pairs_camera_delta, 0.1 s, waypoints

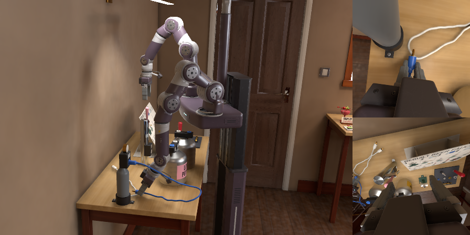R -184 -133 2127, -3 96 28, 13 -27 95, 94. L -174 368 1705, -48 78 39, 23 -32 92, 19. Base. Camera 865, 3 -96 -28

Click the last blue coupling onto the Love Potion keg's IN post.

R: position x=+1 y=+0 z=+1 rotation rx=-0.2 ry=+0.0 rz=-0.2 | L: position x=+23 y=-69 z=+24 rotation rx=+16.1 ry=-11.4 rz=-9.6 grip=-19 | base forward=+0 left=+0 turn_left=+0.0
